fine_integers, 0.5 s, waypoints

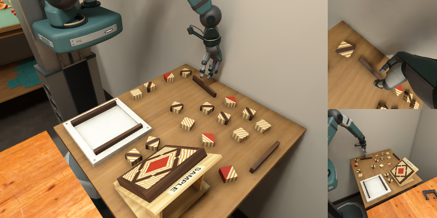R 506 310 63, 1 -49 -87, 27 84 -47, 15, tips 15 26 125, 15 68 126, 6 44 74. Base. Camera 913 -381 575, -51 54 -67, 73 68 0
50608,30965,6320,3970,29458,-7632,1454,1492,2611,12482,1541,6755,12573,579,4376,7414,0,0,0

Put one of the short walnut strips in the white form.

50512,30933,1975,3921,29439,-7627,1442,1504,2606,12480,1526,6664,12581,568,4398,7429,5,0,-3
